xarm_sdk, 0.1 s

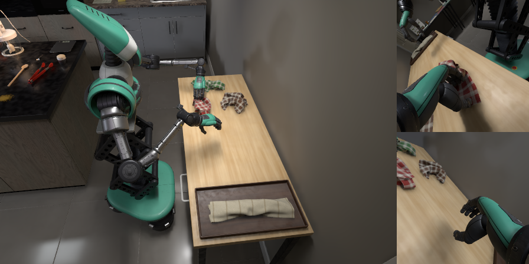R 463 -171 1000, 23 11 -97, 88 41 26, 50, tips 15 14 124, 21 79 125, 4 79 125, -13 80 122, -28 82 109. L 441 265 895, 0 -1 -100, 27 96 -1, 48, tips 15 -16 124, 21 -78 125, 4 -79 125, -13 -79 121, -27 -81 110. Base. Camera 301 -1056 1863, 8 71 -70, 99 -11 0
right.set_servo_cartesian([463.2, -170.7, 999.7, 165.1, -0.2, 115.1])
right.set_gripper_position(440)
right.move_thumb(15.3, 14.2, 124.1)
right.move_index(20.8, 78.9, 125.4)
right.move_middle(4.1, 79.0, 125.2)
right.move_ring(-12.5, 80.2, 121.5)
right.move_little(-27.5, 82.0, 109.2)
left.set_servo_cartesian([440.7, 264.8, 895.2, -179.2, 0.0, 164.4])
left.set_gripper_position(424)
left.move_thumb(15.0, -15.5, 124.1)
left.move_index(20.7, -77.9, 125.3)
left.move_middle(3.9, -78.8, 125.1)
left.move_ring(-12.7, -79.1, 121.3)
left.move_little(-27.5, -81.0, 109.6)
base.move(0.0, 0.0, 0.0)

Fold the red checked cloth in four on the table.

right.set_servo_cartesian([462.9, -170.6, 999.8, 165.1, -0.2, 115.1])
right.set_gripper_position(441)
right.move_thumb(15.4, 13.9, 124.1)
right.move_index(20.7, 79.1, 125.4)
right.move_middle(4.1, 79.5, 125.2)
right.move_ring(-12.5, 80.8, 121.5)
right.move_little(-27.4, 82.5, 109.2)
left.set_servo_cartesian([440.8, 265.0, 891.9, -179.7, -0.3, 161.9])
left.set_gripper_position(426)
left.move_thumb(15.2, -16.0, 124.3)
left.move_index(20.7, -78.0, 125.3)
left.move_middle(3.9, -78.6, 125.1)
left.move_ring(-12.7, -79.6, 121.3)
left.move_little(-27.4, -80.9, 109.7)
base.move(0.0, 0.1, 0.0)
